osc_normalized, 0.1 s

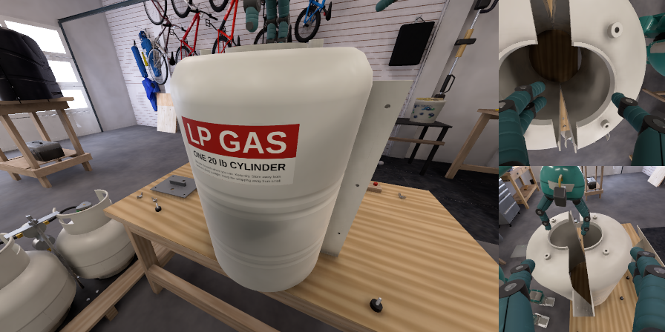R 555 78 1215, -18 83 -53, 98 20 -3, 126, tips 0 -75 146, 12 74 147, -12 74 147. L 471 232 1148, -18 -4 -98, -97 -18 19, 91, tips 0 50 146, 12 -58 146, -12 -58 147. Base. Head 36 26. Camera 182 54 1075, 73 53 -44, 59 -81 0

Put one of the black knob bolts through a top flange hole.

[0.000, 0.000, 0.000, 0.000, 0.000, 0.000, -1.00, 0.000, 0.000, 0.000, 0.000, 0.000, 0.000, 0.000, 0.000, 0.000, 0.000, 0.000, 0.000, 0.000, 0.000, 0.000, -0.58, 0.000, 0.000, 0.000, 0.000, 0.000, 0.000, 0.000, 0.000, 0.000, 0.000, 0.000, 0.000, 0.000, 0.000]
